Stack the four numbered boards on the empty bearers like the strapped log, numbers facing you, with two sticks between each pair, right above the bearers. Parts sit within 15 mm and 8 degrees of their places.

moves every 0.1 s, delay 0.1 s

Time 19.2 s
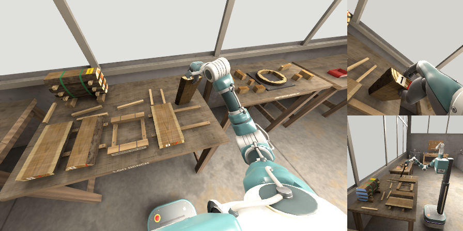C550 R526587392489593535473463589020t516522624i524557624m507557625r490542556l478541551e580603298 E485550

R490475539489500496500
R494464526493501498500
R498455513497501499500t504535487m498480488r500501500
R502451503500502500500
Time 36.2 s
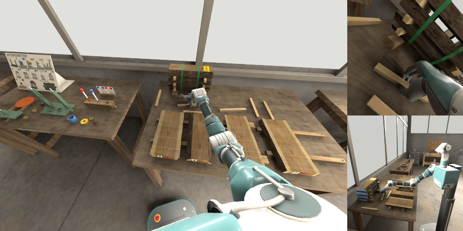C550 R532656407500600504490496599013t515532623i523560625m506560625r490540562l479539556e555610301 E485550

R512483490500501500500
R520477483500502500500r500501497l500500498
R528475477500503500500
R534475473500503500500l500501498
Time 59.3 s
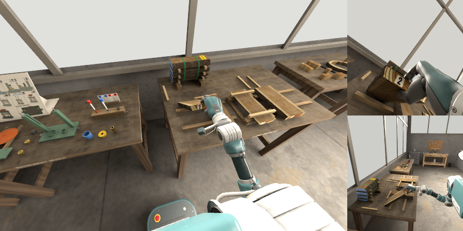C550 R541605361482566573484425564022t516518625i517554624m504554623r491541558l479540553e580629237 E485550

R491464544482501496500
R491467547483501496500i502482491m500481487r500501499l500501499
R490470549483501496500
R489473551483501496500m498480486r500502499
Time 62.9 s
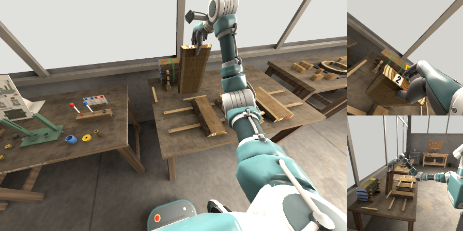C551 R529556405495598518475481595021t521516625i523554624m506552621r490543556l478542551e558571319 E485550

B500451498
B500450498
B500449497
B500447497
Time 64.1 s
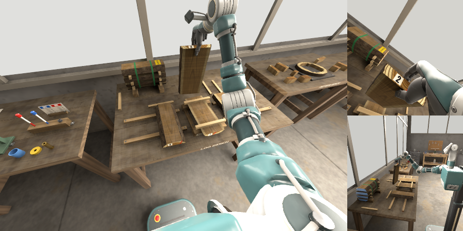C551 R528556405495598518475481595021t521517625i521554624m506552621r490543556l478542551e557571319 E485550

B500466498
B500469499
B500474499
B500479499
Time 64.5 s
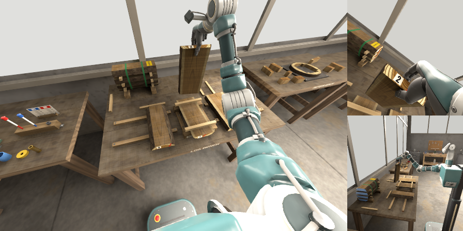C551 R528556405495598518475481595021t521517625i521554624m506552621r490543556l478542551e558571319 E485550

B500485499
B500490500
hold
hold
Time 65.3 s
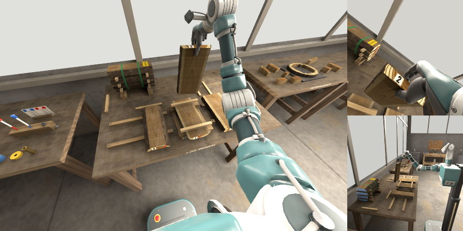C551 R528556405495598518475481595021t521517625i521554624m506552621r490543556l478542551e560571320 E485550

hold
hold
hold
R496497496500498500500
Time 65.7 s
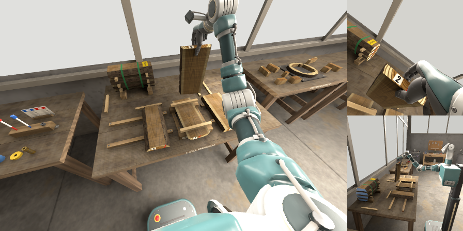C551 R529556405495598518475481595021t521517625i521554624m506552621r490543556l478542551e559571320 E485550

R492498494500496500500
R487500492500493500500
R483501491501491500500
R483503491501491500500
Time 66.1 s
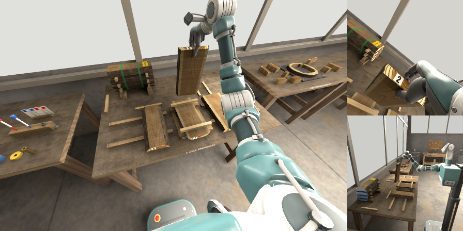C551 R525557403494598518467481593021t521517625i521554624m506552621r490543556l478542551e559572320 E485550

R486505492500492500500
R491507494500495500500
R496508496500498501500
R499506497
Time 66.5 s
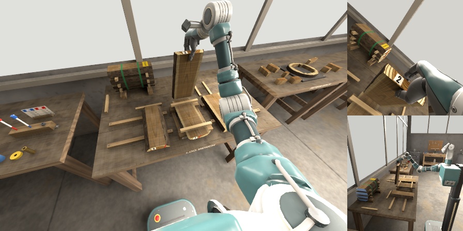C551 R520562401492598517459481589021t521517625i521554624m506552621r490543556l478542551e558576319 E485550

R500502497
R499499497
hold
hold
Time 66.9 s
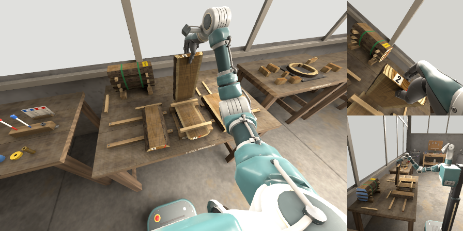C551 R520564401492598517459481589021t521517625i521554624m506552621r490543556l478542551e559578318 E485550

hold
R498497497
R497499496
R496499495
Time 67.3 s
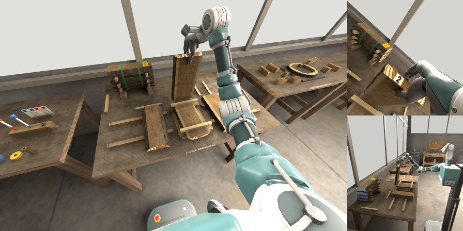C551 R519565401492598517459481589021t521517625i521554624m506552621r490543556l478542551e559579318 E485550

R496499495
R496499496500499500500
R497500496
R498500497
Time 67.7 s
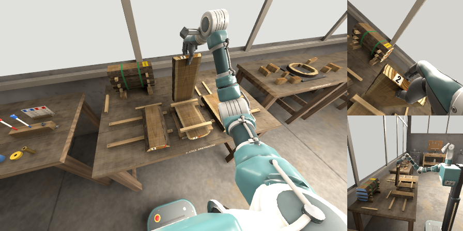C551 R518566400492598517458481589021t521517625i521554624m506552621r490543556l478542551e558580318 E485550

R499500498
R500501498
R500496498
Rt497543486
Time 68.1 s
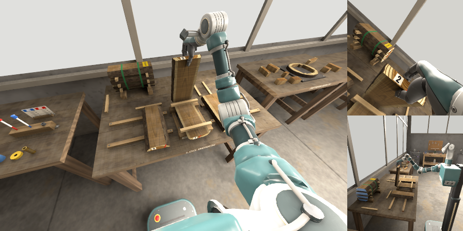C550 R518567400491598517458481589021t521517625i521554624m506552621r490543556l478542551e559581318 E485550

hold
hold
hold
hold
R503498486505500501500
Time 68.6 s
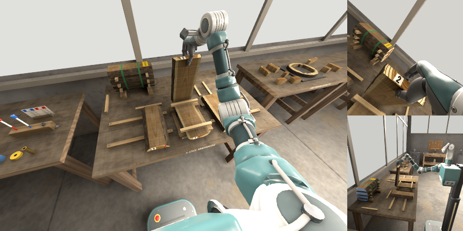C551 R518567400491598516458482589021t520517625i521554624m506552621r490543556l478542551e559581317 E485550

R507500473510500502500
R511503461514500503500
R513509456516500504500
R513513454517500505500
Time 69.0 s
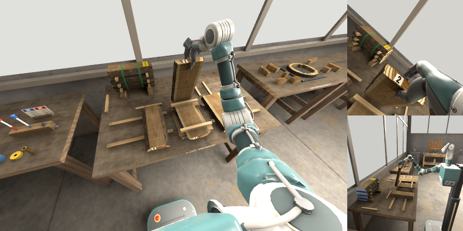C551 R521568391489595529459469586021t520517625i521554624m506552621r490543556l478542551e566591311 E485550

R512516456517500505500
R511518460517500505500
R510520464517500504500e513543440
R509522467517500504500e506541434
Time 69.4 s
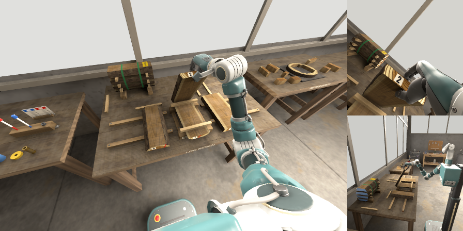C550 R527573374481583552463445575021t520516625i521554624m507552621r490543556l478542551e577610291 E485550

R508524469518500505500e502537428
R508526470518500505500e499531423
R508527470518500505500
R508528472518500505500
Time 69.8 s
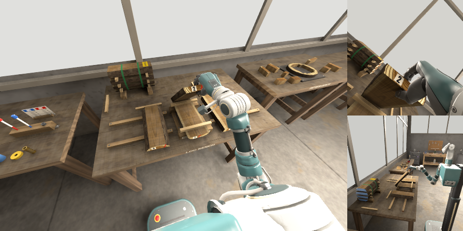C550 R531583362476567571468426559021t520516625i521554624m507552621r490543556l478542551e579626262 E485550

R508529474519500504500
R507532475519500505500
R507535475519500505500
R507537476519500505500
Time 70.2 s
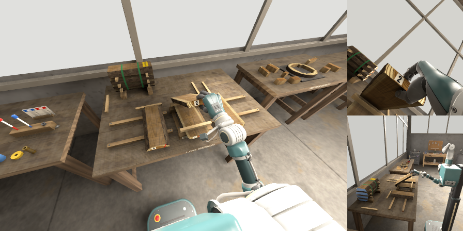C550 R535595352472545585474411538022t520516625i521554624m507552621r490543556l478542551e583627232 E485550

R507539478518500506500
R506541481516501506500
R504542485513501507500
R501543489506501508500
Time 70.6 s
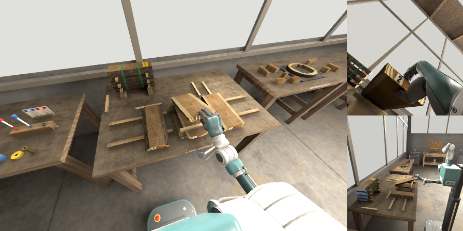C550 R539612344471521593482403516022t520516625i521554624m507552621r490543556l478542551e592619221 E485550

R500542493501501509500
R500532497499501507500
R499520499499501504500t501546484i498483490m498484489
R499511500
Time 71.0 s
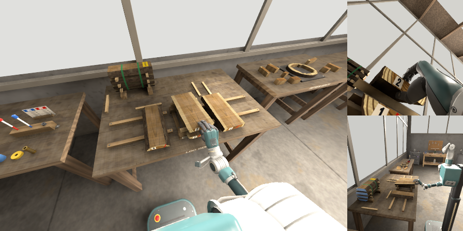C550 R540628341470512595494401511022t517514626i521551622m506551619r490543556l478542551e588623222 E485550

hold
hold
hold
R499501500t501525496i498492497m499492496
R499502500t500500501i500499500m500499500
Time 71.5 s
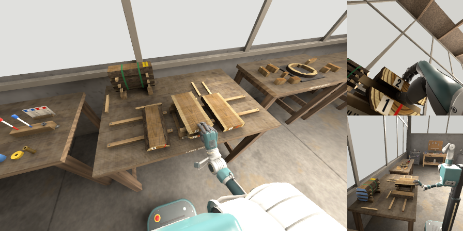C550 R540631341470511595496401510022t517514625i522550622m506551619r490543556l478542551e586624223 E485550

Rt500499500i500501500m500501500
Rt500500499i501501499m501502500
R500500497t500500499i500502500m500503500
R501500493t500499499i500503500m500503500
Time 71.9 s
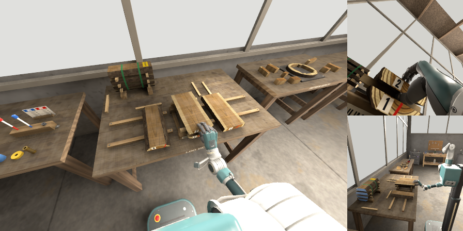C550 R540631341471512595496401511026t517511625i522552622m506552619r490543556l478542551e586624223 E485550

R503499488499500500500i501515502m501513503r500498504l500498502
R504499483t499497499i501521503m501520505r500499504l501497503
R505495481499500500500t498493499i501524503m501524505r500498507l500498505
R505489482498500499500i500520501m500521503
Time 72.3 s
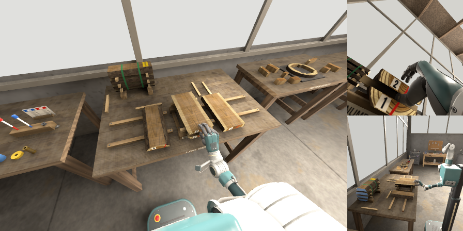C550 R541631336471513595496401513041t516510624i523567624m506565622r490542559l478540553e588621218 E485550

R505481486495499498500t499498500i500512500r500500503l500500502
R505474492492499497500r500500502l501500502
R506469498489498496500t500502501i500502500m500502500r500500502
R506467503486497496500l500500502
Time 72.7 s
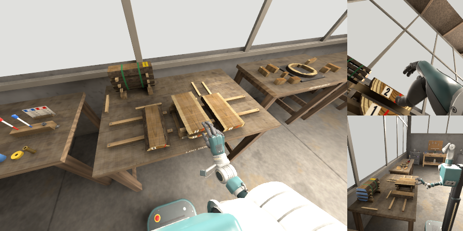C550 R544624331470521593493402520066t515505624i523586625m506586625r490541564l478539557e592615210 E485550

R504469508484497495500r500500501l500500502
R500473513484498494500
R495480521484499494500
R491487528484499494500
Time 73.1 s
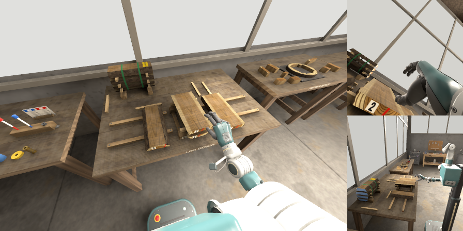C550 R546611334469544584484410541065t515506625i523587625m507587625r490541566l479539559e596611208 E485550

R487493535483500494500
R485496539483500494500
R484498538484500494500
R487499534486501494500e485513561
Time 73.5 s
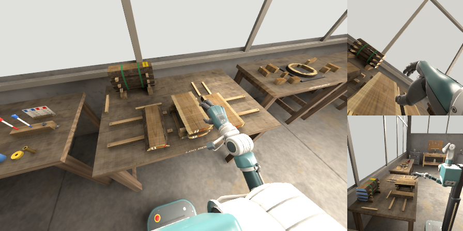C550 R541608347473566570476424561065t515507625i523587625m507587625r490541566l479539560e583626227 E485550

R490499525489501496500e490506547
R493498515493500497500e497500531
R497498506
hold
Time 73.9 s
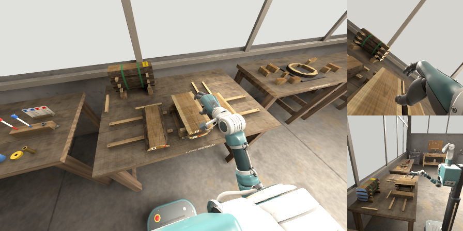C550 R536608358478578559472437573065t515507625i523587625m507587625r490541566l479539560e578630247 E485550

R499500498500500500500
hold
hold
B500498502
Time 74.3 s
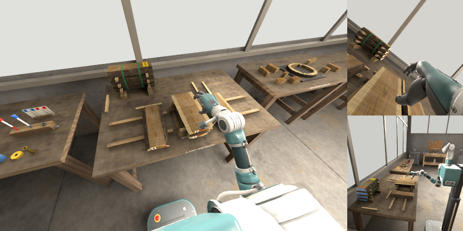C550 R536608359478579558471438573065t515507625i523587625m507587625r490541566l479539560e578630248 E485550

R499499499 B499494504
B498489508
B498485511
B498481514
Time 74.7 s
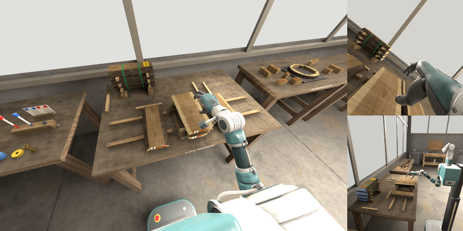C550 R536608359478578558471438573065t515507625i523587625m507587625r490541566l479539560e578630248 E485550

B497477517
B496473520
B496469523
B496465525
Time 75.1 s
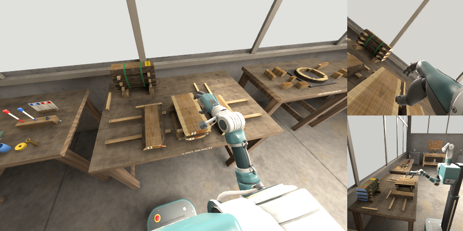C550 R536608359478578558471438573065t515507625i523587625m507587625r490541566l479539560e577629247 E485550

B495462527
B495459529
B495457532
B495454534
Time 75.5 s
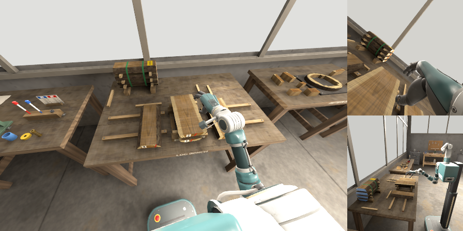C550 R536608359478578558471438573065t515507625i523587625m507587625r490541566l479539560e576630247 E485550

B494452536
B494449537
B494448538
B494446539
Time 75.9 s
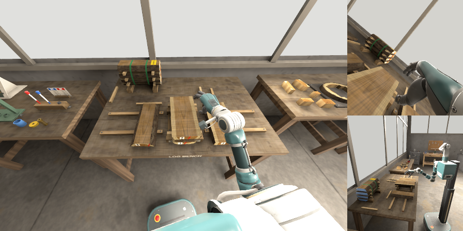C550 R536608359478578558471438573065t515507625i523587625m507587625r490541566l479539560e576630247 E485550

B494445540
B494444541
B494444541
B494444541
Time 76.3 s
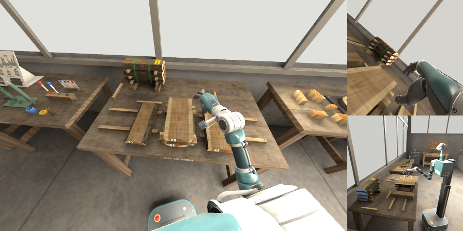C550 R536608359478578558471438573065t515507625i523587625m507587625r490541566l479539560e575630247 E485550

B494445541
B494445541
B493446540
B493447538
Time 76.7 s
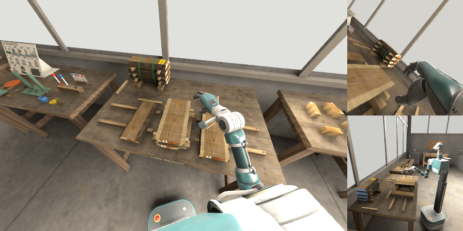C550 R536608359478578558471438573065t515507625i523587625m507587625r490541566l479539560e575630247 E485550

B494449537
B495450536
B495452535
B495455533
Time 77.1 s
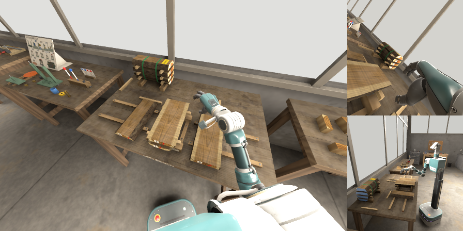C550 R536608359478578558471438573065t515507625i523587625m507587625r490541566l479539560e575630247 E485550

B495458531
B495461529
B495465526
B496468523
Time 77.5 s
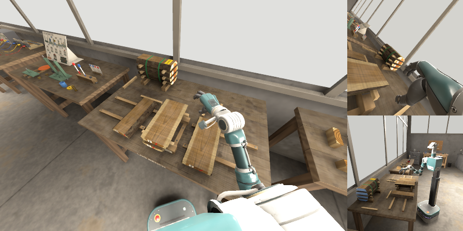C550 R536608359478578558471438573065t515507625i523587625m507587625r490541566l479539560e576630247 E485550

B496472521
B497475519
B497479515
B498483512
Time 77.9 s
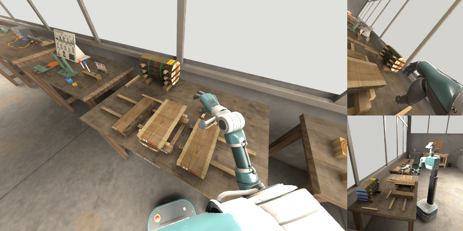C550 R536608359478578558471438573065t515507625i523587625m507587625r490541566l479539560e576630248 E485550

B498488509
B499492506
hold
hold
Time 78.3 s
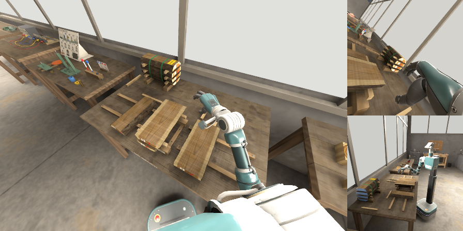C550 R536608359478578558471438573065t515507625i523587625m507587625r490541566l479539560e577630248 E485550

hold
R501502501499499499500t500502500i500496500m500496500
R504506504498497497500t500508500i500490500m500490500
R508511508497495494500t500510500i500488500m500488500
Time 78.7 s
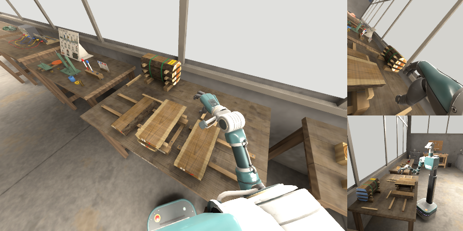C550 R536609359478579557470439573062t515508625i523584625m507584625r490541566l479539560e579629249 E485550

R511516511495493492500t500510500i500490500m500493500
R513521515494490490500t500508500i500495500m500495500
R515525518493488489500t500503500m500497500
R517526519492488488500t500500499m500499500
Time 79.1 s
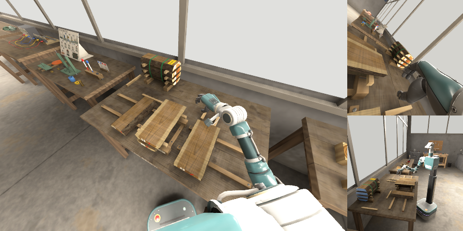C550 R541617365482586548453450573039t515519625i523573625m506574625r490541566l479539560e589622254 E485550

R517525519492488488500t501505499i500497500m500497500l500500499e521475526
R517526518492488488500t500502500i500499500m500499500l501500500
R517526518492488487500t500504500i500498500m500498500
R517526519493488487500t500499500i500501500m500501500l500500501
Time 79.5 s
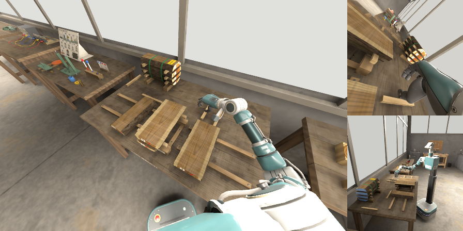C550 R549629373491593535432469567034t515522624i523571625m506571625r490541566l479539559e599611266 E485550

R516526519493488488500t500499500
R515525517493489489500
R513523515494491490500
R510520511495493492500
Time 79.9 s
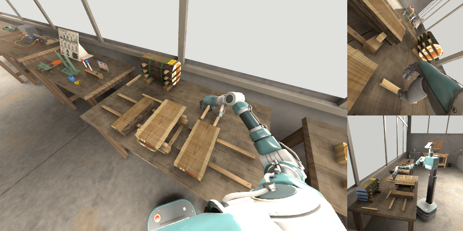C550 R556641382503597525418488556035t515522624i523572625m506572625r490541566l478539560e597605278 E485550

R507517508497495494500
R504511504499497497500
R501507501
hold
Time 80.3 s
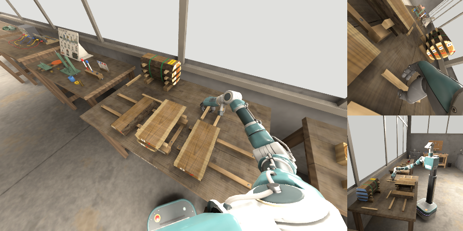C550 R559648385508597521414496550035t515522624i523572625m506572625r490541566l478539560e593604285 E485550

hold
hold
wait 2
R500500500
hold
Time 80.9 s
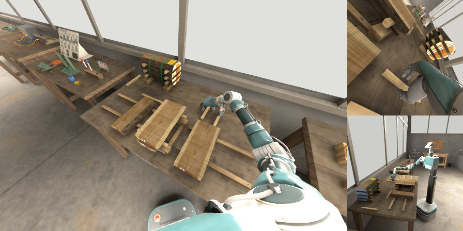C550 R559648385508597521414496551035t515522624i523572625m506572625r490541566l478539560e593604285 E485550

hold
hold
R496505500t500505500i500495500m500494500
R494512502500501500500t500511500i500489500m500489500
R495514502t500511500i500488500m500488500
